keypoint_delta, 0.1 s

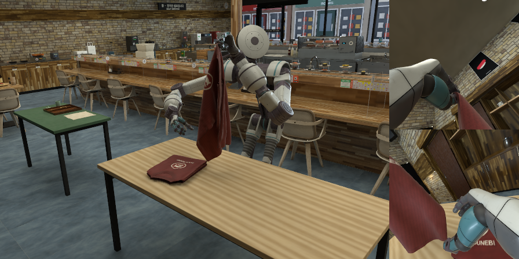R -74 670 2119, 75 45 -49, -50 -11 -86, 80, tips 22 8 153, 30 108 154, 6 108 154. L 141 95 1919, -46 4 -89, 3 100 3, 0, tips 20 -46 153, 30 -64 155, 8 -55 151. Base. Camera 909, -1 30 95, 100 4 0

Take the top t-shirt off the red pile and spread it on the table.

R533516524514470489499477487t500500500i501501500m500500500 L517486491507500497507491497t506464484i498528487m499504497 B500500500
